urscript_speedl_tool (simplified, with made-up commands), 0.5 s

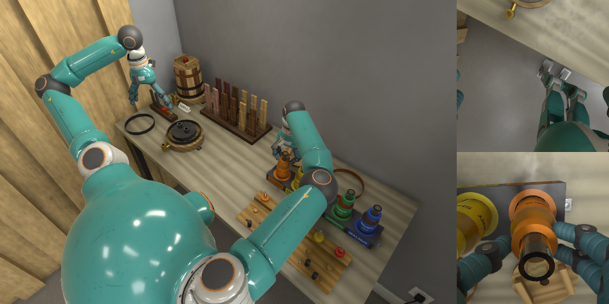R 184 770 688, -1 100 1, -72 -2 70, 35, tips 0 -26 145, 12 26 146, -12 25 146. L -307 554 788, 0 100 0, 94 0 -33, 126, tips 0 75 145, 12 -74 147, -12 -74 147. Base. Camera 1726, -4 72 69, 100 5 0

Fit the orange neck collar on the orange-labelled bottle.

right: speedl(in_tool([0.001, 0.000, -0.032, 0.00, 0.00, 0.00]), a=5)
right: rq_move(164)
right: set_thumb([0.000, -0.011, 0.000])
right: set_index([0.000, 0.010, 0.000])
right: set_middle([0.000, 0.010, 0.000])
left: speedl(in_tool([0.000, 0.000, 0.000, 0.00, 0.00, 0.00]), a=5)
left: rq_move(0)
left: set_thumb([0.000, 0.000, 0.000])
left: set_index([0.000, 0.000, 0.000])
left: set_middle([0.000, 0.000, 0.000])
set_base([0.000, 0.000, 0.000])
